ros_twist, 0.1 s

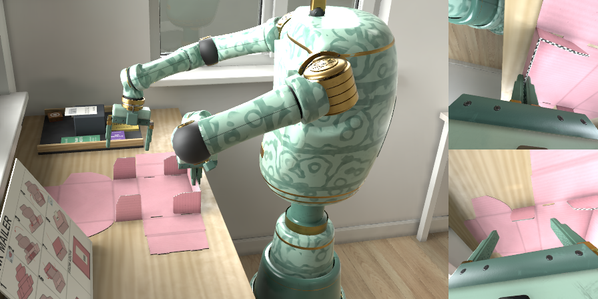R 545 -161 123, 13 14 -98, -97 -20 -16, 108. L 331 -51 66, 3 -26 -97, 98 20 -2, 3. Base. Camera 298 1285 839, -3 -89 -45, -100 2 4

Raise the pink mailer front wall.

right_twist: {linear: {x: 0.021, y: 0.006, z: -0.131}, angular: {x: -0.07, y: 0.00, z: -0.05}}
right_gripper: {position: 0.108}
left_twist: {linear: {x: 0.000, y: 0.000, z: 0.000}, angular: {x: 0.00, y: 0.00, z: 0.00}}
left_gripper: {position: 0.000}
cmd_vel: {linear: {x: 0.000, y: 0.000}, angular: {z: 0.00}}
